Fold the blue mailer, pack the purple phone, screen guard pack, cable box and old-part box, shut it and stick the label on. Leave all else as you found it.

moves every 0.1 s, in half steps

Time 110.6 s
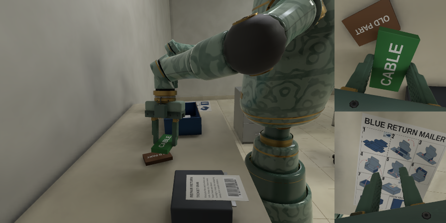C517 R508552537500600500472500596028e572506571 L493567385493598483594500465049e534498333

L555480590500492498500
L555480590500490500500
L551478594502490500500
L546480595502488498500
L541482598500488498500
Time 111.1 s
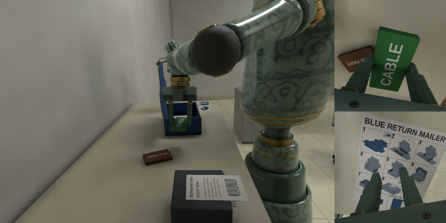C517 R508552537500600501472499596028e572506571 L508561412496599483597500475049e522500347

L537482599500490500500
L530484601500490500500
L526488602500488500500
L519492605502488498500
L511496605502490498500
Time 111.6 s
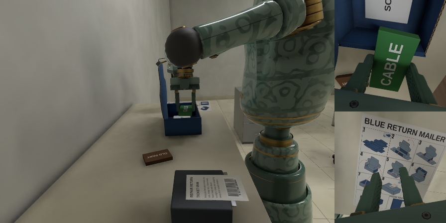C517 R508552537500600500472499596028e572505571 L515558437497598482599500484049e510497375

L503500605502490500500
L497504606502490500500
L489510604502490500500e508516598
L485514595502490500500
L489510559
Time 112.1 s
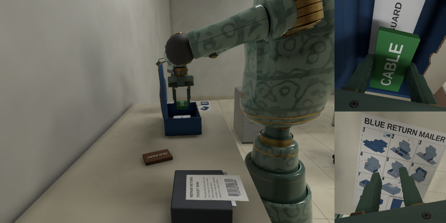C517 R508553537500600500472500596028e572505571 L513560466500598481600499494049e510499402

hold
L498500500
hold
hold
hold
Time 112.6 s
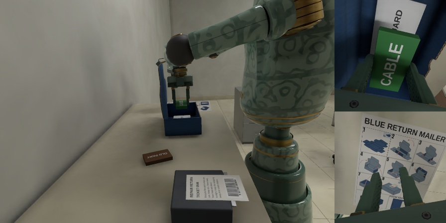C517 R508553537500600500472500596028e572505571 L512561467500598482600499494049e510499404

L500536500
L500572498
L500576498
L500560498
L500544498
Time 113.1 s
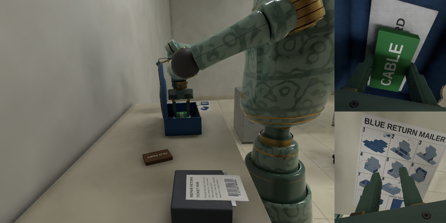C517 R508552537500600500472500596028e572505571 L512576467500598482600499494049e513509405

L500530498
L500514500
L502504500500500500512
hold
L500500498
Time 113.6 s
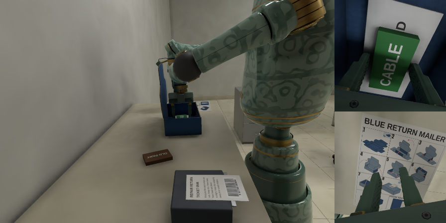C517 R508552537500600500472500596028e572505571 L512579467500598482600499494061e515512405

hold
hold
hold
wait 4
L502452498
L503410497
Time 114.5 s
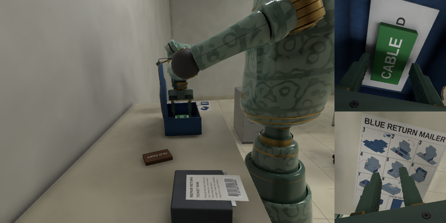C517 R508553537500600500472500596028e572505571 L512576466500598482600499494061e513509405

L507404479
L516424458502496500513
L522456429506488501500e485476423
L525482407510480500514
L520496394512476501500
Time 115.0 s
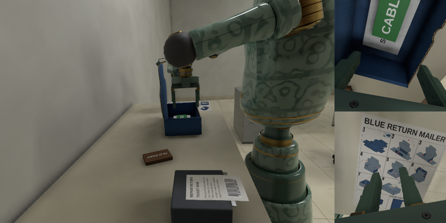C517 R508553537500600500472500596028e572506571 L516559453499599487600501502087e509499388

L512502392512474501510
L500508393511474498500
L487512395511476498510
L472516397510478500500e558514380
L457520402508482502503e560508397
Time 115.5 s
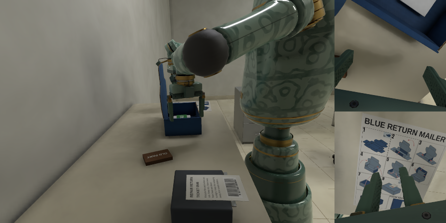C517 R508552537500600500472500596028e572505571 L513562422500600499597500526110e518501354

L445524410
L435524417
L427526424
L422528429
L416528436500498500500
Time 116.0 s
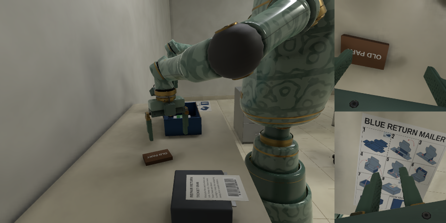C517 R508552537500600500472500596028e572505571 L494570401500600500596500528110e529501339

L421526443
L450516466
L482504488
hold
hold
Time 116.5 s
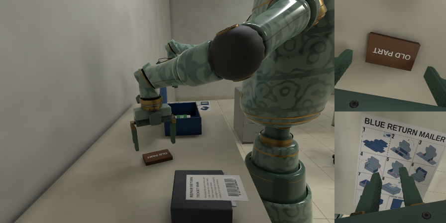C517 R508552537500600500472500596028e572505571 L485573395500600500596500529110e529501339

hold
hold
L502500502
hold
L500498502
hold
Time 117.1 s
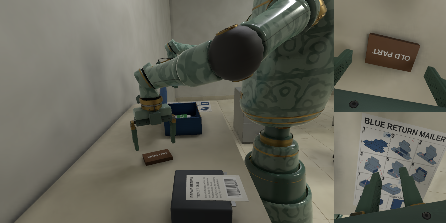C517 R508552537500600500472500596028e572505571 L485573395500600500596500529110e529501340

hold
hold
L502532500
L502562500
L502558498
L502536500
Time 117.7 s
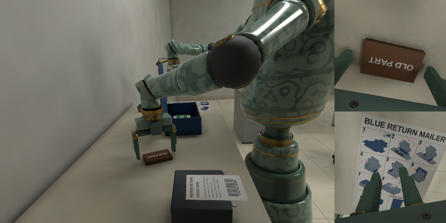C517 R508553537500600500472500596028e572505571 L485582395500600500596500529110e529506341

L502518500
hold
hold
L502498500500500500477
hold
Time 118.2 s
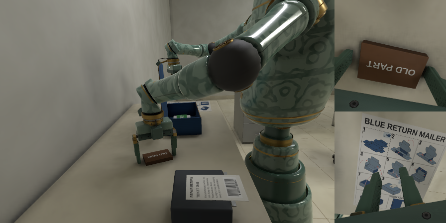C517 R508552537500600500472500596028e572505571 L485584395500600500596500529098e529507342

hold
hold
hold
L500498500500500500497
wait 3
L513472507
L529446519
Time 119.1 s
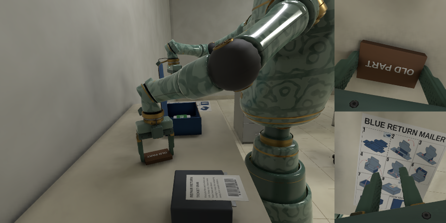C517 R508552537500600500472500596028e572505571 L486584395500600500596500529089e529506341

L551438536
L568442552
L574446564
L572450570
L568454579
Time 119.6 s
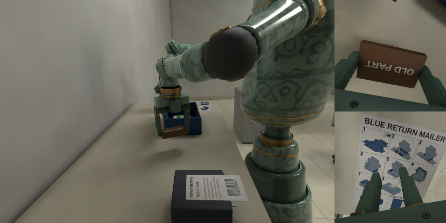C517 R508552537500600500472500596028e572505571 L502567410500600500596500529089e526501342

L563458586500504500500
L553462592500512500500
L543468598500520498500
L529478605500522498500
L518488609500524498500
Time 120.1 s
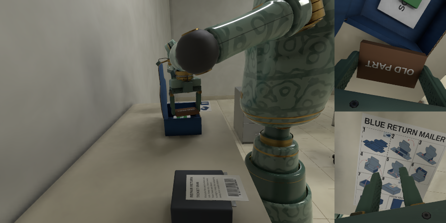C517 R508552537500600501472499596028e572505571 L515558435500600500598500517089e514500363

L506496610500524500500
L496506610500524500500
L486514608502522500500
L480520598502520500500e503528593
L486514560
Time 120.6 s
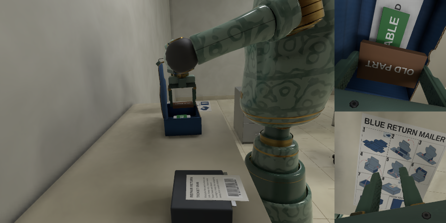C517 R508552537500600500472499596028e572505571 L513560464500600499600499496089e510503392

L495506521502504500500
hold
hold
hold
hold
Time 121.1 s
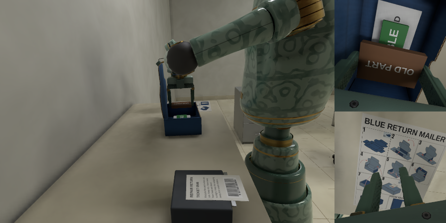C517 R508552537500600500472500596028e572506571 L512561467500600500600500494089e510505394

L500530498
L500560498
L500562498
L500544500
L500532500
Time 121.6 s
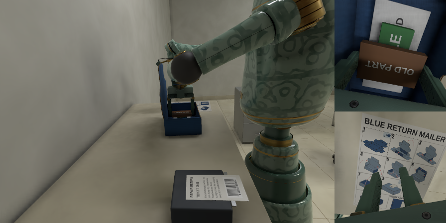C517 R508553537500600500472500596028e572506571 L512573467501600500600499494089e513512394

L500522498
L500512498
L500504500500500500512
hold
hold
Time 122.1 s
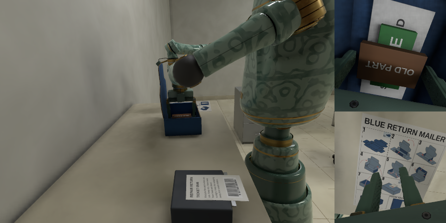C517 R508552537500600500472500596028e572506571 L512576467501600500600499494101e514514394

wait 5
L502498498
hold
hold
L500500498
hold
R500498498498498502500 L500492500
R494488488492488506500 L500452500
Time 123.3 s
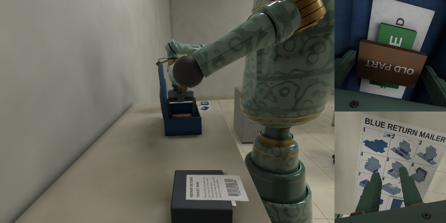C517 R508552537500600500472500596028e572506571 L512576466501600500600499494101e514514394

R490478479485478513504 L503414497502498500500
R488472473480474518500 L510418476510496502500
R488474473478474517505 L515442452520492504477
R486472472478474516500 L518466430530490505500e517512379
R485472474478474516500 L519480418534488504472e539528357
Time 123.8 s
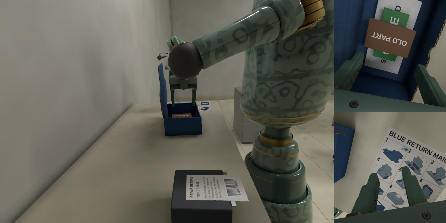C517 R504546531488597481450511586035e575508572 L515559458497599514600503500078e512507378

R485472474478474517500 L516484413536486504500
R487474475480474518505 L512484412536486506485
R485472474480472518500 L504484411536486506500
R485472474478472517500 L494482410536488504485
R487472477478474517500 L476482415538488505500
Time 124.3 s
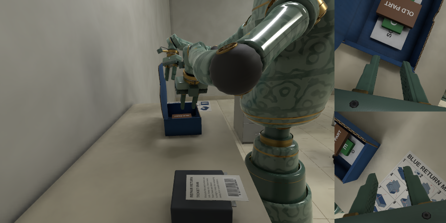C517 R500538524481589458428516567040e576511571 L516554434489589544599505514031e533508338

R487472477480474516505 L462480422538486506489
R487472475480474516500 L443478436536486506500
R487472475478474517503 L423478452536488506500
R488476473478474517500 L408480473538488506500
R488476471478472516500 L402480488538486506500
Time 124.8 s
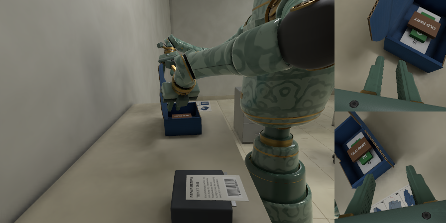C517 R497531517481575437411515544048e574514568 L499549419478569569596503528020e550496322

R489478469480472516500 L399480502538486506500
R491480467480474518500 L406480509534486506500
R493488466478474517500 L439488509521490505500
R496492464478474516503
R501496459480474516500
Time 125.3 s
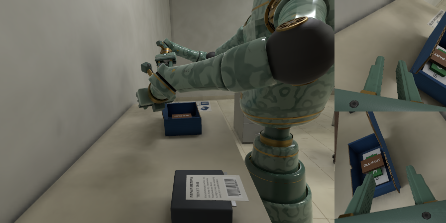C517 R494527508489558419402507518051e568519561 L480545420468550580593500537020e547502325

R503502460480476516500
R502502474487484511500
hold
R502498498500500500500
R502500500 L502498500
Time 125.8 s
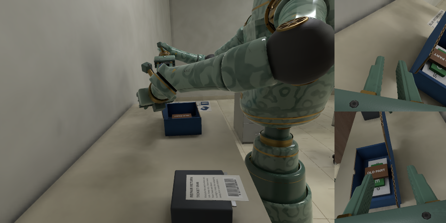C517 R494527502495550413400500505051e566522557 L480545420468550580593500537020e547502325

Re499506494
hold
hold
hold
R499504469 L502498509
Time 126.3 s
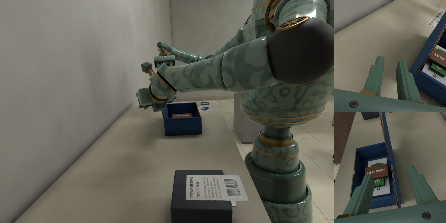C517 R495527502495550414400500506051e566522556 L480545420468550580593500537020e547502325

R498510438500500500489 L504498517
R497514423 L503500521
R497512432500500500460 L503500521
R499506459500500500460 L505498522
L510498521500502500500
